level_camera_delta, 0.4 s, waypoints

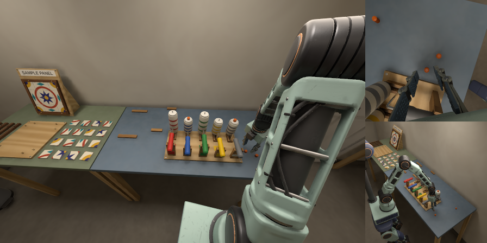R 388 608 393, 15 98 8, 45 1 -89, 46. Base. Camera 675, 0 72 70, 100 0 0

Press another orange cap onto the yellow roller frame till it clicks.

R501540501499499499490 B500500500
